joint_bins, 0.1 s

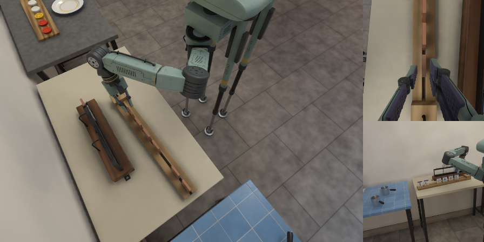R joints -41 114 81 107 -105 -108 33, 671 -54 119, 6 34 -94, 99 -17 0, 24. Torso joints 600. Base. Camera 839 435 864, -33 -30 -90, -67 74 0

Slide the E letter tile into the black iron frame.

128 125 130 130 131 130 126 52 128 128 128 128
